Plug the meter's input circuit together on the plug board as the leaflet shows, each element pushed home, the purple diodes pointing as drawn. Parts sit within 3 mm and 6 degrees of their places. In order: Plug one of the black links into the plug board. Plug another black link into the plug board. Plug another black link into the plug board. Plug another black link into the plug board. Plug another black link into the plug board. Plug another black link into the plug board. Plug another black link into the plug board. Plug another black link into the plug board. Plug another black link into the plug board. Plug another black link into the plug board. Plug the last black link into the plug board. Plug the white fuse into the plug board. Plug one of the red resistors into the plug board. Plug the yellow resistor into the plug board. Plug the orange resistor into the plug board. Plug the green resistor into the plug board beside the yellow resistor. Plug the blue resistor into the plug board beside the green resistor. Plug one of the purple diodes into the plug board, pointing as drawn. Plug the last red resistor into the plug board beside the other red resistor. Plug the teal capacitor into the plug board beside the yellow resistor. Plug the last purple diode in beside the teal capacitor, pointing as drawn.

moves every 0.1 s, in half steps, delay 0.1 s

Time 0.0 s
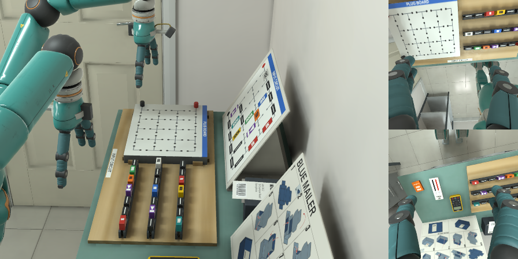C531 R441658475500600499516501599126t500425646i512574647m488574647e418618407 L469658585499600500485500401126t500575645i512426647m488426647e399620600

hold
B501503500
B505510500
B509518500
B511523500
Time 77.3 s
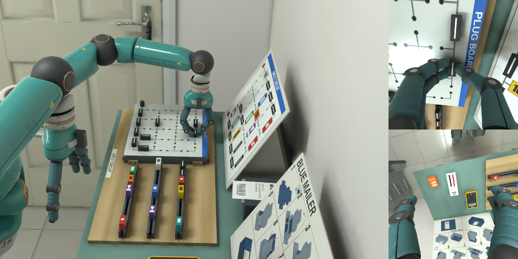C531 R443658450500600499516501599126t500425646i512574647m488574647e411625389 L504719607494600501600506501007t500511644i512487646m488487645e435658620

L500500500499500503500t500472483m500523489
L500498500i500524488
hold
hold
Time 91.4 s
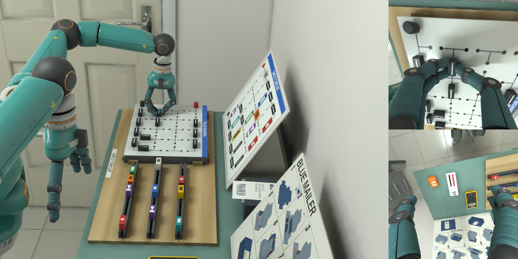C531 R443658450500600499516501599126t500425646i512574647m488574647e411625389 L474719638492600499600508498009t500512644i512486646m488486646e405651632

Lt500501500i500499500m500499500
Lt500502500i500498500m500498500
L500494500t500502500i500497500m500497500
L500474500t500503500i500496500m500496500
L501454497t500514500i500488500m500488500
L500462486t500517500i500486500m500486500
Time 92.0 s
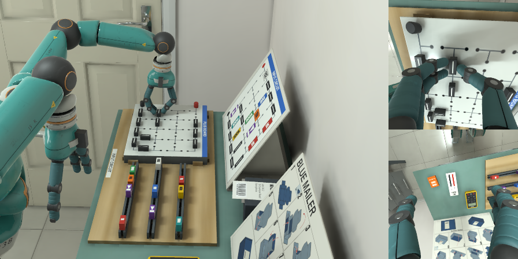C531 R443658450500600499516501599126t500425646i512574647m488574647e411625389 L473715638492600499600508498017t500516645i512482646m488482646e404650632

L500482468501500497500
L503494444t500507500
L505498422501500497500
L506500409t500501501
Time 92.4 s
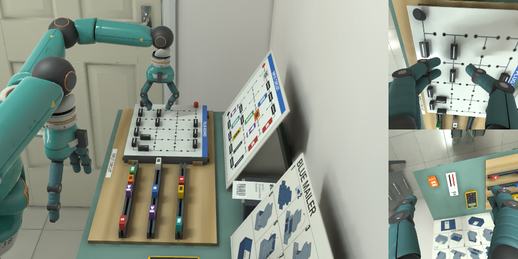C531 R443658450500600499516501599126t500425646i512574647m488574647e411625389 L474711629493600499600507498045t500532645i512470646m488470646e403649632

L505500405499500498500
L504500400498500497500
L504500400
L505500402499500498500
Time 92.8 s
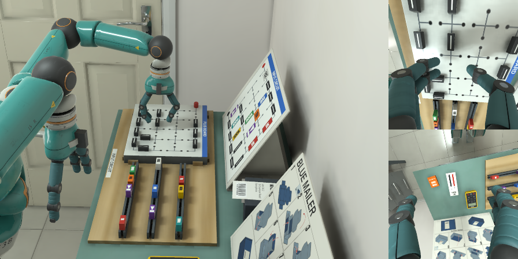C531 R443658450500600499516501599126t500425646i512574647m488574647e411625389 L475711607496600499600504498046t500532646i512469646m488469646e408650631

L505500402501500497500
L504500400
L505500402499498498500
L505504405498498497500e551506479
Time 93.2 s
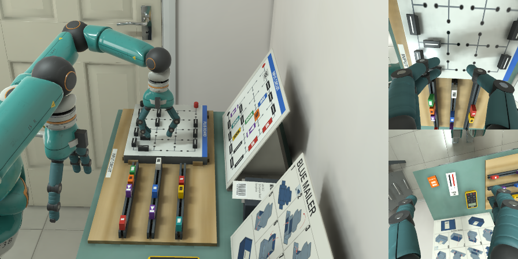C531 R443658450500600499516501599126t500425646i512574647m488574647e411625389 L476711588497600500600503498046t500532646i512469646m488469646e415651629

L503508413e551502475
L503510430501500497500
L502514450
L502510474499500498500
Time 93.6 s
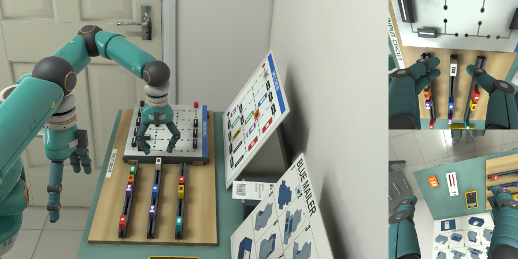C531 R443658450500600499516501599126t500425646i512574647m488574647e411625389 L477713568500600501600500499046t500532646i512469646m488469646e428653623

hold
L500500500
hold
L500502500t500495500i500504500m500504500
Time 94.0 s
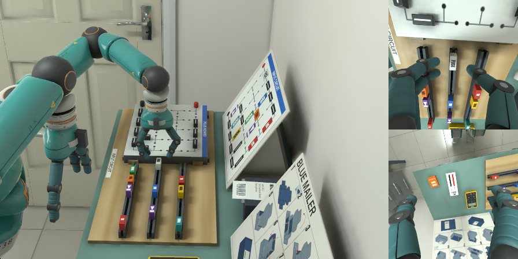C531 R443658450500600499516501599126t500425646i512574647m488574647e411625389 L477714566500600500600500499046t500532646i512469646m488469646e429653623

L500516500t500488500i500511500m500512500
L500528500500502500500t500488500i500511500
L500528500t500487500i500511500m500512500
L500520500t500489500i500511500m500512500
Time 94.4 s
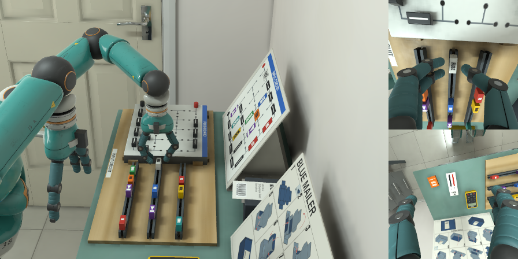C531 R443658450500600499516501599126t500425646i512574647m488574647e411626389 L477718566500600500600500499025t500521646i512479646m488479647e429654623

L500510500t500494500i500510500m500505500
Lt500496500i500505500m500505500
Lt500494498i500503499m500504499
L500498500t500483492i500510495m500513495
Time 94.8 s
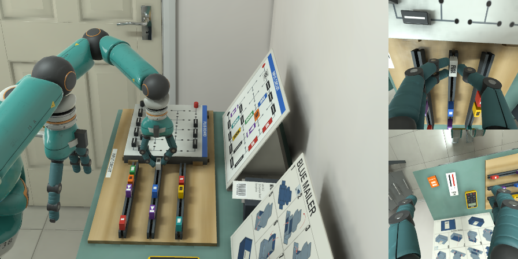C531 R443658450500600499516501599126t500425646i512574647m488574647e411625389 L477720566500600500600500499011t500514646i512486647m488486647e429654623

L500488500t500474486i500518492m500519491
L500474500t500479489i500516493m500517492
L500454500t500480490
L501438502501500502500t500481491i500515494m500516493
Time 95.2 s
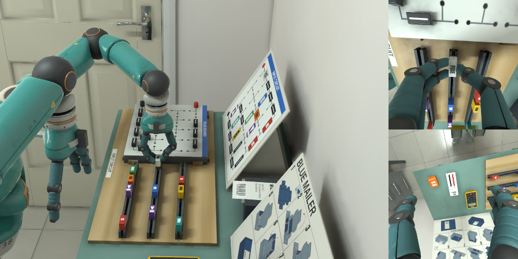C531 R443658450500600499516501599126t500425646i512574647m488574647e411626389 L477714566500600500600500498008t500512645i512487646m488487646e429653623

L506446515499500503500
L511462531499500503500
L521480556t500482491i500514494
L529494577501500502500m500515494
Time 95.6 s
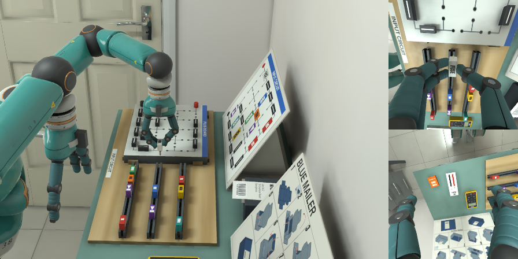C531 R443658450500600499516501599126t500425646i512574647m488574647e411625389 L480705573499600500600501498008t500512645i512486646m488487646e426652624

L533500591
L538500598501500502500
L539500599
L538500598501500502500
